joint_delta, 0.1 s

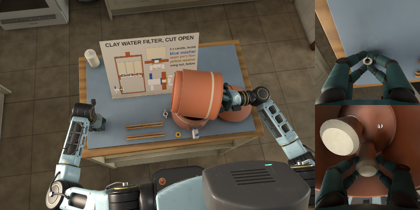R joints 5 36 -19 105 131 -69 115, 391 -62 1089, -5 99 13, -38 10 -92, 35, tips 19 -25 130, 19 26 131, -19 24 131, -19 -24 130. L joints 6 55 -17 95 54 -85 95, 412 407 853, -1 1 -100, -16 -99 -1, 0, tips 18 7 130, 19 -7 131, -19 -6 131, -19 8 130. Torso joints 791. Base. Camera 116 150 1941, 32 -3 -95, -11 -99 0

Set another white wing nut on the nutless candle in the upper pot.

R500499499500500500500485t499516495i502473489m502474490r502525490 L500501501501501499500500t500480489i500529481m500528481r500472482 B500500500
